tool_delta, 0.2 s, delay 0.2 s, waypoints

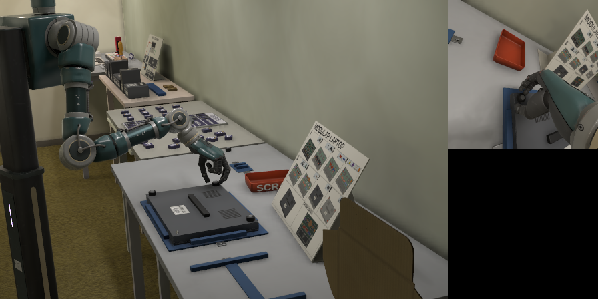R -61 650 1910, 2 100 0, 99 -2 -17, 30, tips 15 24 124, 24 70 125, 6 70 126, -10 40 66, -22 39 59. Base. Camera 704, -1 28 96, 100 4 0

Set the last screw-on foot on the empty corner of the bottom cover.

R530495480500500499508t500496500i500504500m500504500r500500500l501499501 B500500500
